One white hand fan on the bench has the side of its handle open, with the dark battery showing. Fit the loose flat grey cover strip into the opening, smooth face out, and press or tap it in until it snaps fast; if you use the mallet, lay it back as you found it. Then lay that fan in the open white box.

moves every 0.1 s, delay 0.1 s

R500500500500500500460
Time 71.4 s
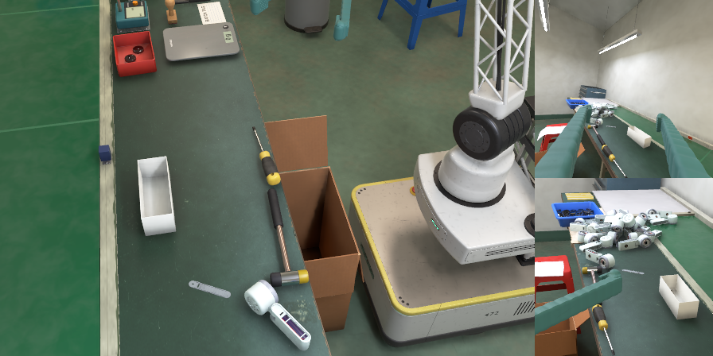C548 R514686544457507410410496543190e617587569

R498502494505499501460
R495506485514497501460
R492509475522496502500
R490512470526496503460
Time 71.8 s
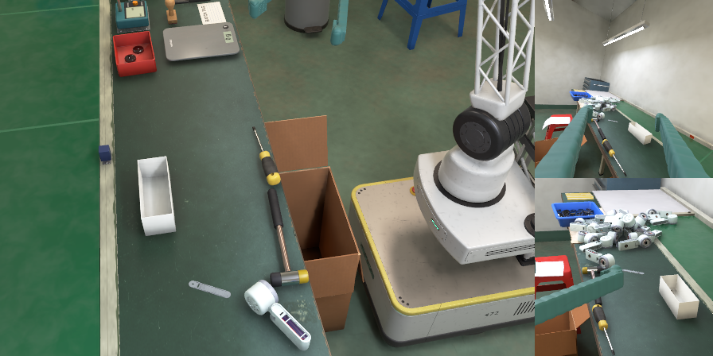C548 R512688539460518410408489539179e619586564

R490512468526496505460
R490511470524496505460
R491511472522497505460
R491510473520497506460
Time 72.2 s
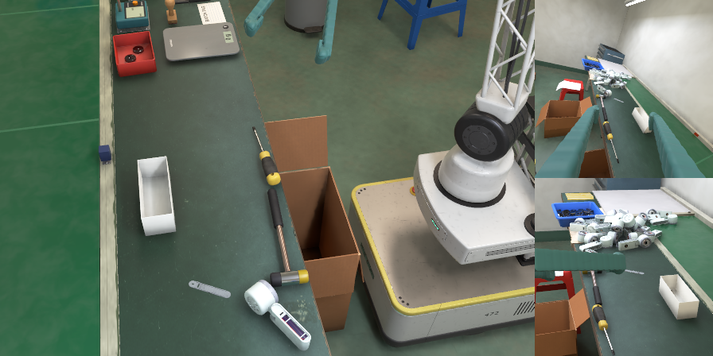C548 R507693526465547419407473524143e632582545

R491510474518496506460
R491510474517496506460
R491510474516496507460
R492509474514496507460
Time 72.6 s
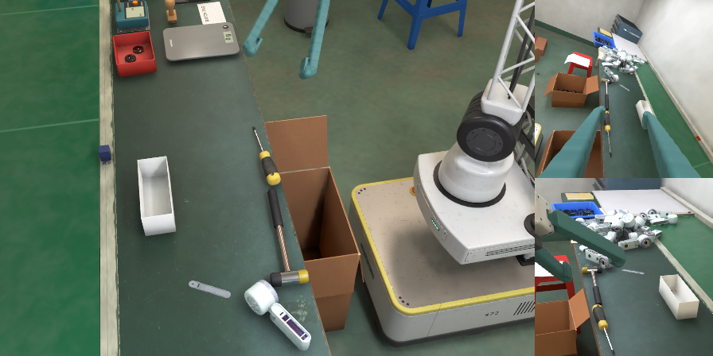C548 R503697515467565431408461508107e643581535

R491509475513496507460
R491509474513496508460
R491510474512495508460
R491510473511495509460
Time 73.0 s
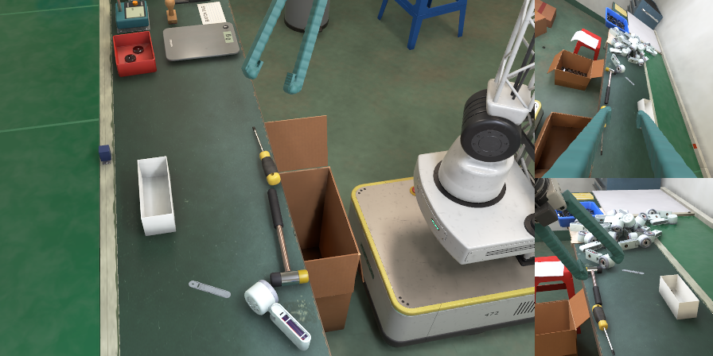C548 R499701504465574443412453492071e653581531

R491510473511495509460
R491510472511495509464
R490511471510494509500
R490511470510494510500
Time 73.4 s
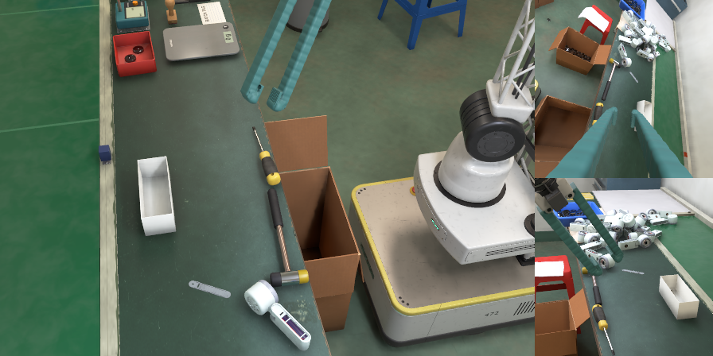C548 R495705494461579452418446478040e658581532

R490511470510494510500
R489511468509493511500
R488513466508492511500
R488513464508492512500
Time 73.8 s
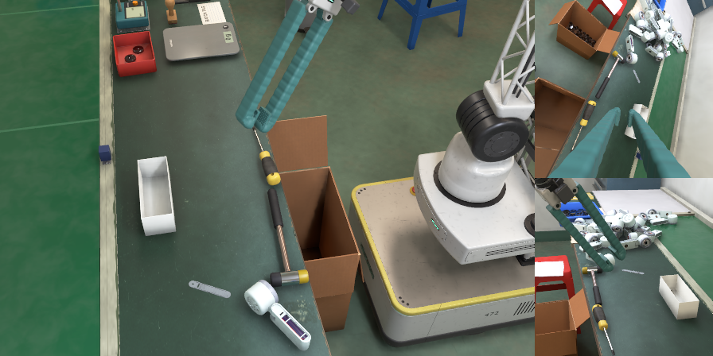C548 R490709481454580461429440462022e660581534

R487514460508491512500
R487516457508490510500
R485518454508488505500
R484518451508486499500
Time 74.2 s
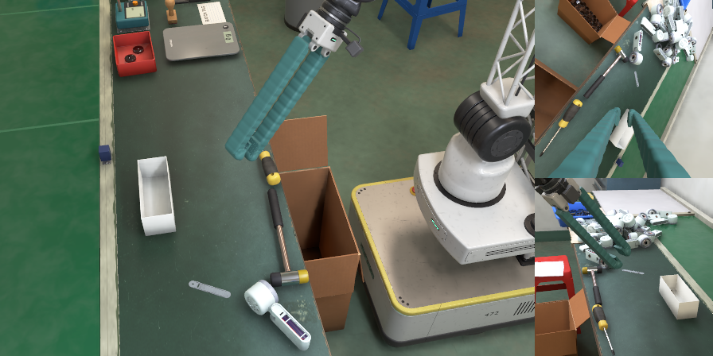C548 R484716462446577467446438443022e653581535

R485519453509485493500
R487518457509485490500
R488517460509485489500
R488516463509486489500
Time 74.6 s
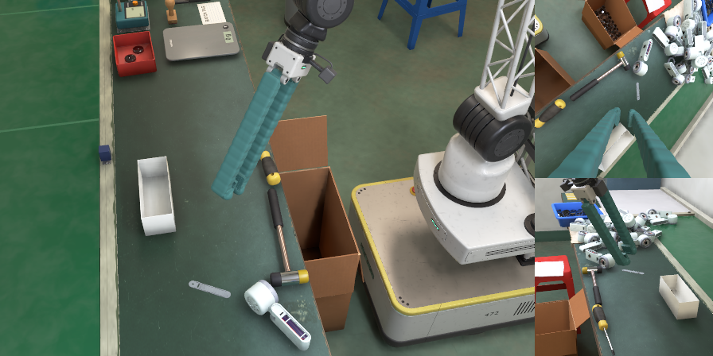C548 R477723443461587469454453425022e630582525

R488516464509488489500
R489515466508490489500
R489515467508491489500
R489515467508492490500
